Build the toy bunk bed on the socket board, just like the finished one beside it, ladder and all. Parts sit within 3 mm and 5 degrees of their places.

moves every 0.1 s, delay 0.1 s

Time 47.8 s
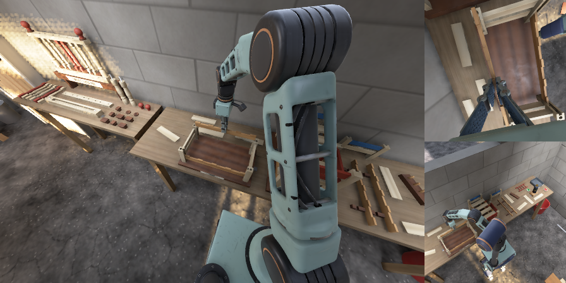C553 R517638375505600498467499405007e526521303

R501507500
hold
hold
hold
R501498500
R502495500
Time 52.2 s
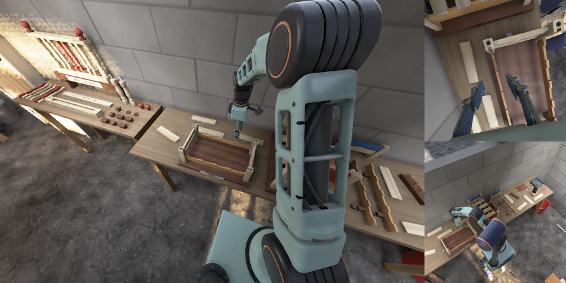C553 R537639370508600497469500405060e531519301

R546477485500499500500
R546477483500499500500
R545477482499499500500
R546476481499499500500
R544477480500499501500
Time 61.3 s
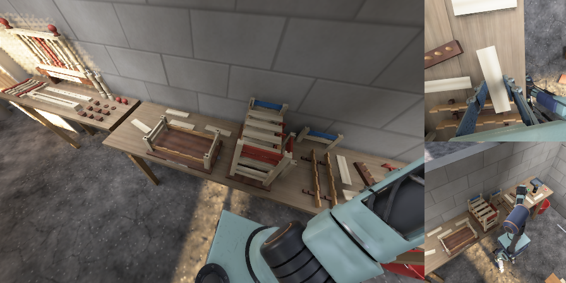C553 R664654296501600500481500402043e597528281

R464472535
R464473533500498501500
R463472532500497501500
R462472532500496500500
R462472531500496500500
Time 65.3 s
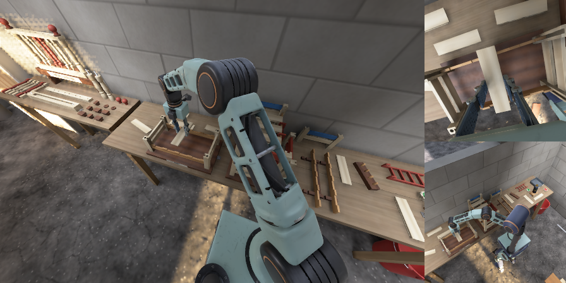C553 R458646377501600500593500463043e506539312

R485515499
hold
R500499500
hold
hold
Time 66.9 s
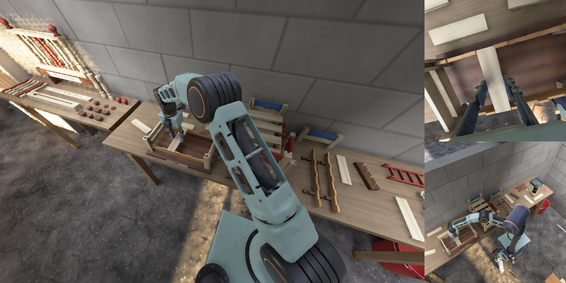C553 R452656376500600501594500467043e500546314

hold
hold
hold
hold
hold
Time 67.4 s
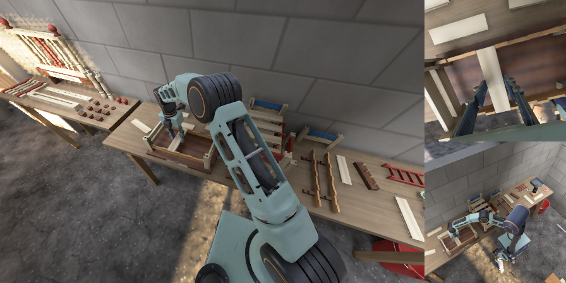C553 R452656376500600501595500467052e500546314

hold
hold
R502489500500500500507
R506477499
R517471497
R530472495
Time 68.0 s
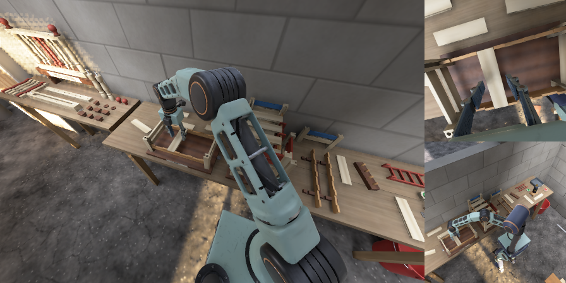C553 R456649375500600501595501468060e504541312

R541472494
R546473492
R549474491e533470486
R551473492
R550473492
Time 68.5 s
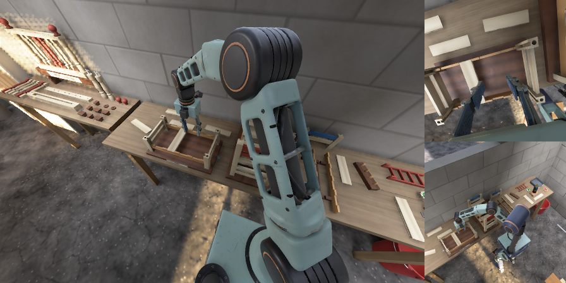C553 R477635371499600501595501467060e517526305

R549474491
R550473491
R550474492
R551477492
R552482491
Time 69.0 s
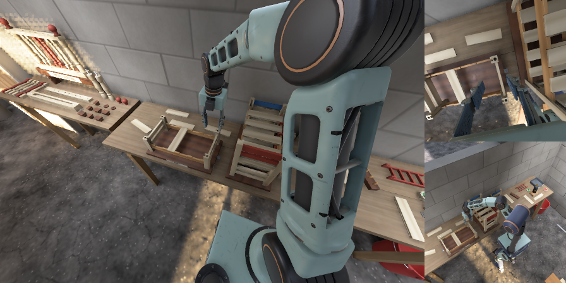C553 R504621367499600501595501468060e531513293

R554489491
R555495491
R555498491
R556497490
R555497490
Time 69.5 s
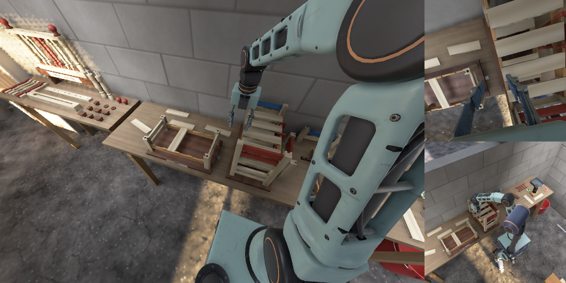C553 R534617361499600501595501468060e542507284

R556497490
R557498491
R556499491
R555500491
R556500490
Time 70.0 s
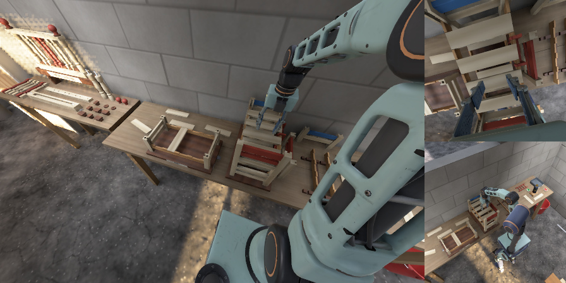C553 R564616356500600501595501468060e549505279

R556500490
R557500490
R556500491
R556500491
R556502491
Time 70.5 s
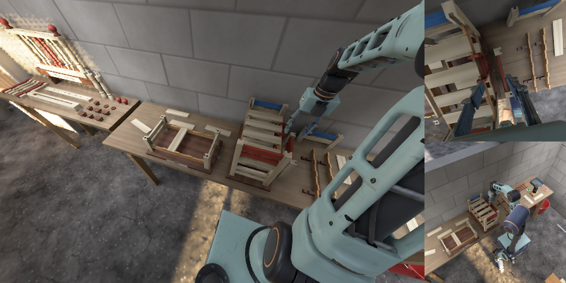C553 R595616350499600501595501468060e558507279

R554505490
R553515491
R549524492
R548531492
R547532492
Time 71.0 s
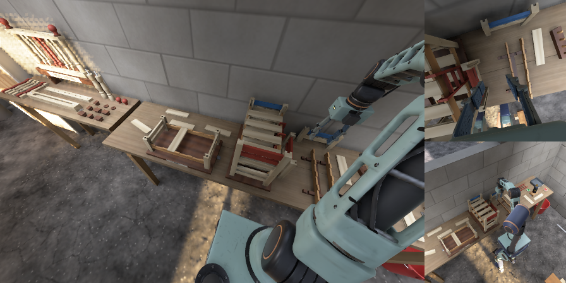C553 R623623345499600500595501467060e571513284

R547532492
R547532492
R546531492
R545531492
R545532492
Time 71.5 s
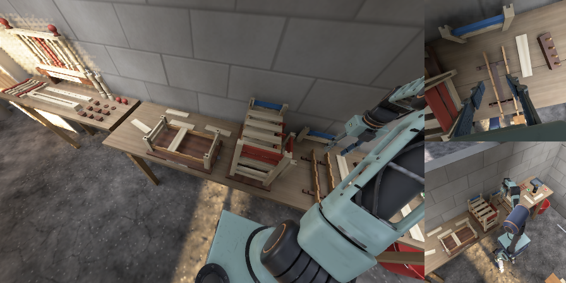C553 R648640341499600500595501467060e588527291

R547533492
R546531492
R544530492
R541528493
R533523495500499499500
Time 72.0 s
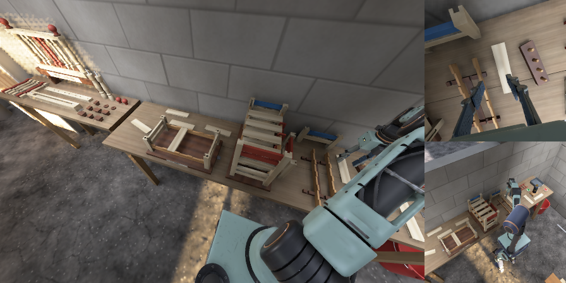C553 R673658336499600500594501467060e605547293

R519513497
R506504499
hold
hold
R499514502500501499500
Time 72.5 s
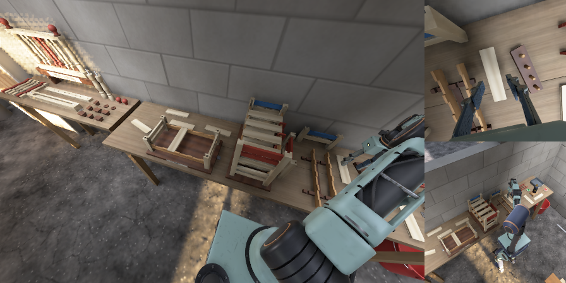C553 R680662335500600500595500468060e611557293

R498527502
R497528502
R499520501
R500509501
R500503500
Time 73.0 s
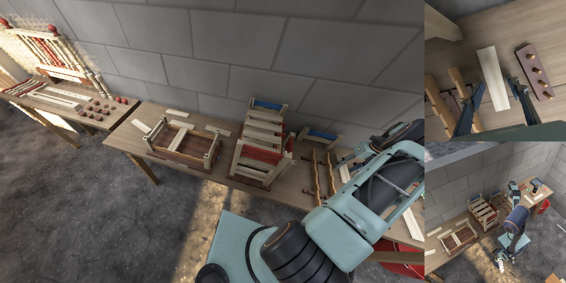C553 R679673336500600500595500467060e612562294

hold
R500500500500500500460
R500500500500500500460
R500500500500500500460
R500500500500500500460
R500500500500500500460
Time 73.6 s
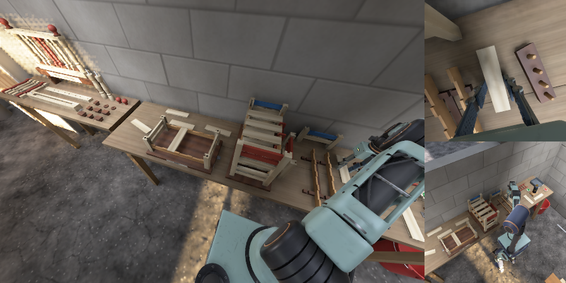C553 R679673336500600500595500467043e612563294

R500500500500500500490
R500500500500500500490
R500500500500500500490
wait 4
R499492500
R497484501
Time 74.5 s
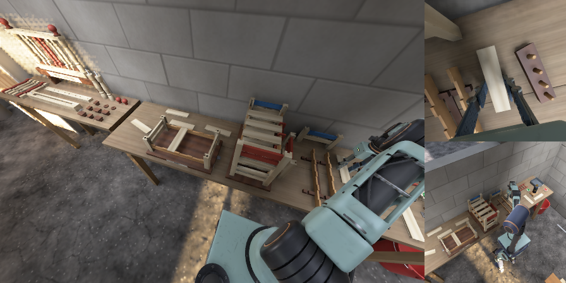C553 R679673336500600500595500467043e612563294

R490474505
R482468508
R472465513
R465465516
R460467518
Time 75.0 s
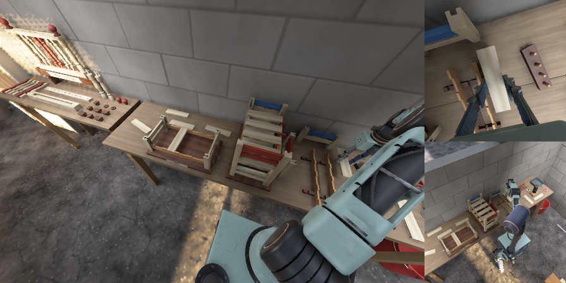C553 R669658340501600501595499467043e606550295

R458467518
R458469517
R457468517
R458469515
R457468514
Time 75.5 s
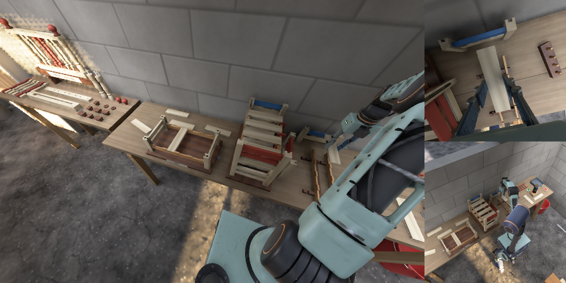C553 R647640350501600500595499467043e590533296

R457469513
R457469512
R456469511
R455469511
R454470511
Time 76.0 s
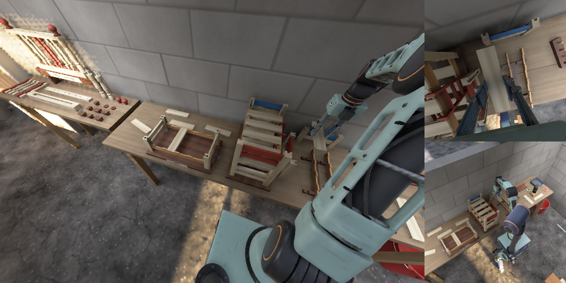C553 R623624356501600501595499467043e575520292

R453474511
R450484511
R447494511
R446499511500499500500
R447499511
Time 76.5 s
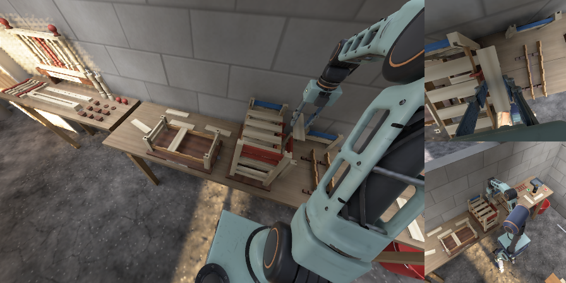C553 R597614362501600500595499468043e562512289

R445500510
R446500509500500501500
R445501508
R445501507
R444502507
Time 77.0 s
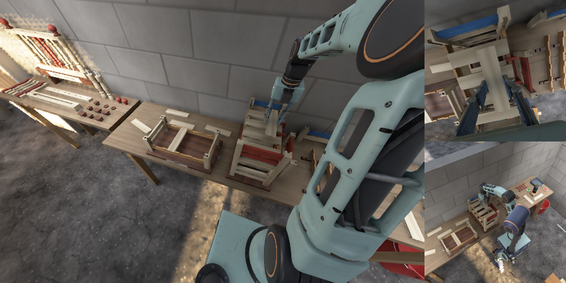C553 R567615367501600500595499468043e552510288

R446502506
R445502506
R445502505500499501500
R444503505
R446503504
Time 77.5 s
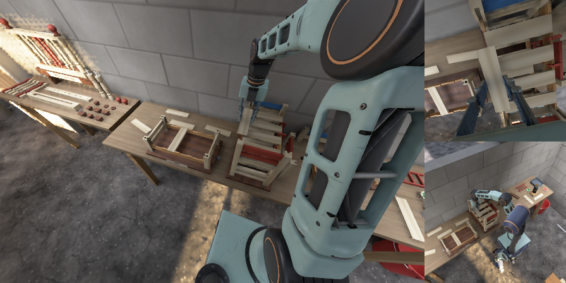C553 R537616371501600500595499469043e543510290

R445506503
R447510503
R448518502
R450524500
R452526499
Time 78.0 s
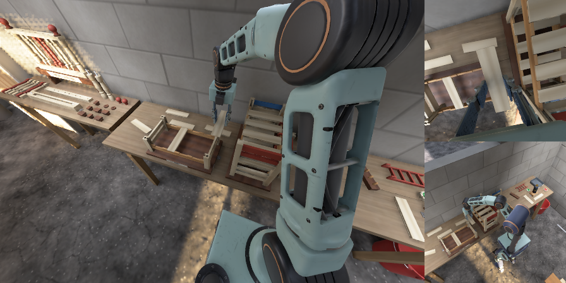C553 R509622372501600500595499469043e532514295

R452527498
R452527497
R453528497
R455531496
R459534497
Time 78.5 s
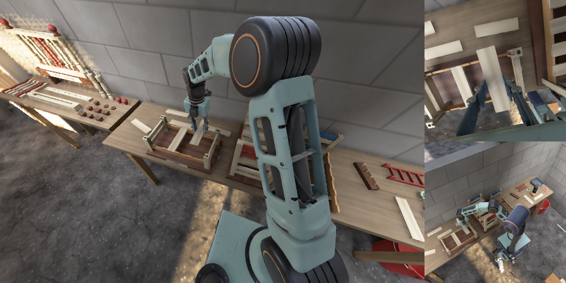C553 R483637371501600500595500469043e520523303

R467534497500499500500
R477530498
R488518499
R497505500
hold
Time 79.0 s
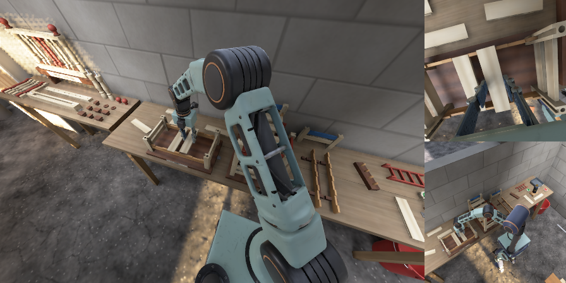C553 R470651370501600500595499470043e509533309

hold
R500505499500502500500
R500511498500503500500
R500513499
R500510500
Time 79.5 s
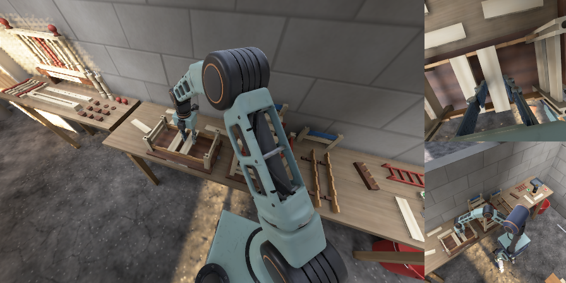C553 R470654370500600500594500467043e509534309

R500506500
hold
hold
hold
R500500500500501500510
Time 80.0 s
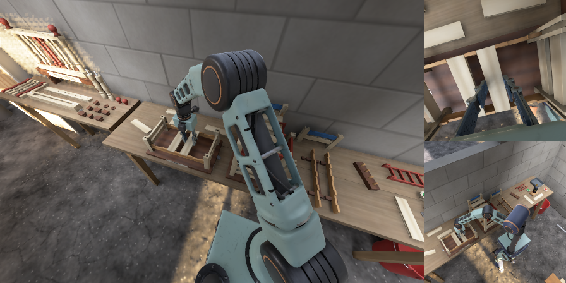C553 R470656370500600500594500467043e508535310

hold
hold
hold
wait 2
R502489499500499500469
R505478499
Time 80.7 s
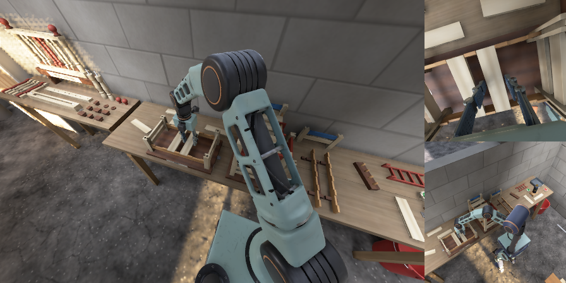C553 R470656370500600500594500466053e508535310

R514470497501500500500
R524469494501500500500
R535467492501499500500
R541466490501498499500
R542467490501499499500
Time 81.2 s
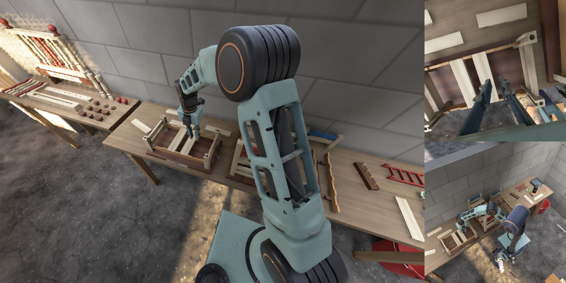C553 R480641367500600502595501468022e516523302

R542467490501499499500
R543467490501498499500
R544467490501498499500
R545473489501499499500
R547479489502499498500
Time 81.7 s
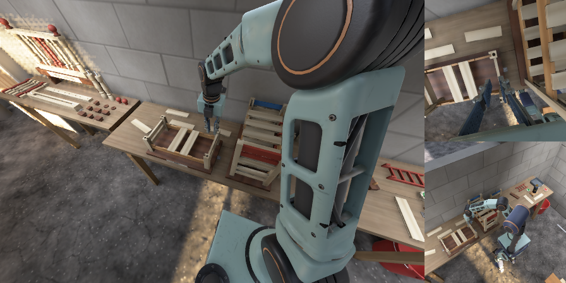C553 R503623362501600506596501471022e530510287

R550489488502498498500
R552496488501498499500
R554500488501499499500
R555500487502499499500
R553500487502498499500
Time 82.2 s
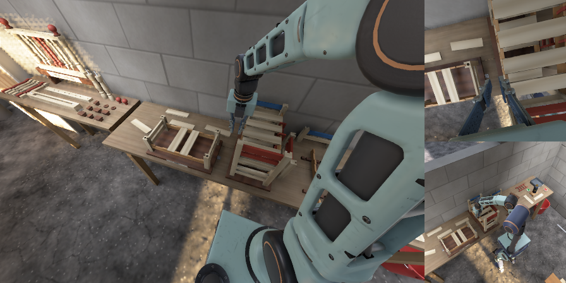C553 R530617355502600509596500473022e539503273

R553500487502498499500
R554500488502498499500
R553500488502498499500
R555500487502499498500
R554500487502499498500
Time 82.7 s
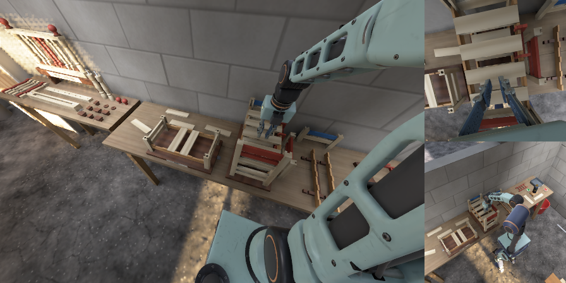C553 R559617348502599514597501477022e544501265

R553499488502498499500
R554500487502498499500
R553500487502498499500
R553501487502498499500
R553506488502498499500
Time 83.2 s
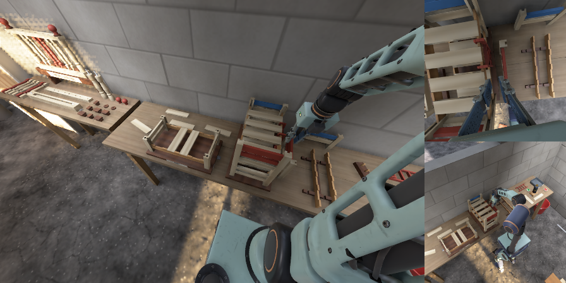C553 R588617341503598518598501480022e550501264

R552512488502499498500
R551516488502499498500
R551517488502498499500
R551518488502498499500
R550518488503499499500
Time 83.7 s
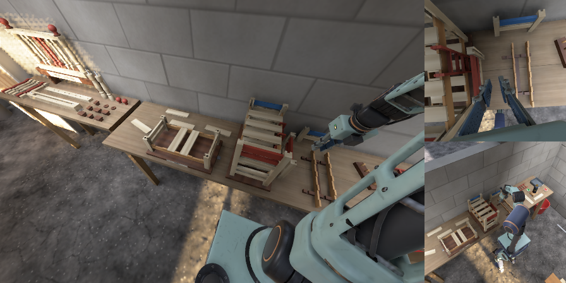C553 R616624334503598522599500483022e561504270

R549518488503499499500
R550518488502498499500
R550518489502498499500
R551519488502498498500
R550518488503499499500
